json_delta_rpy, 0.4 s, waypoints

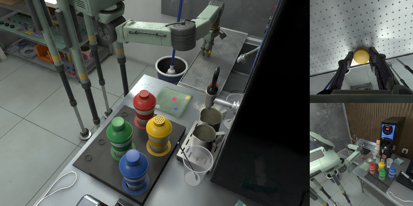R 537 404 818, 0 0 -100, -9 -100 0, 43. Base. Camera 980 -653 1578, -42 54 -73, 79 61 0

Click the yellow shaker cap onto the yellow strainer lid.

{"arm": {"position": {"x": 9.0, "y": -50.1, "z": 56.5}, "rotation": {"roll": -0.1, "pitch": 0.0, "yaw": -0.1}, "grip": 0.28}, "base": {"forward": -0.1, "left": 0.0, "turn_left": 0.0}}
